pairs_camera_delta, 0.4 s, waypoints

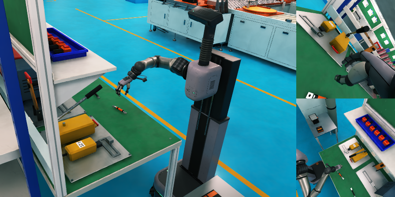R -161 -30 1646, -21 88 42, -81 9 -58, 35, tips 13 17 105, 20 64 106, 5 64 105, -8 34 55. Camera 956, 7 -87 -49

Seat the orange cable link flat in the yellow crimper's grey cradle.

position x=-24 y=+52 z=+102 rotation rx=+14.1 ry=-13.0 rz=-2.5 grip=+1 thumb thumb_x=-1 thumb_y=-2 thumb_z=+0 index index_x=+0 index_y=-1 index_z=+0 middle middle_x=+0 middle_y=+0 middle_z=+0 ring ring_x=+0 ring_y=+0 ring_z=+0
